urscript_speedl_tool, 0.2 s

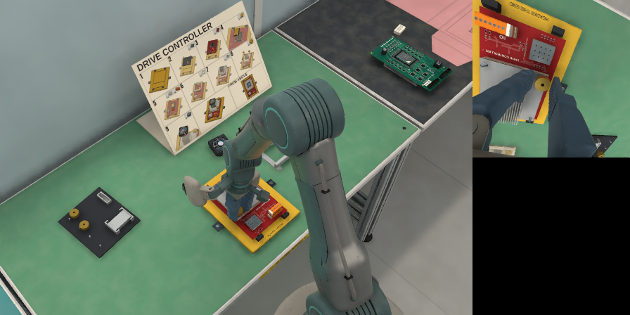R 1 1221 729, -7 100 -6, -70 -9 -71, 31. Base. Camera 1273, 0 80 60, 100 -1 0

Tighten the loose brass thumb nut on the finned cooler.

speedl(in_tool([0.001, -0.014, -0.002, -0.01, 0.04, -0.31]), a=5)
rq_move(254)
set_base([0.000, 0.000, 0.00])
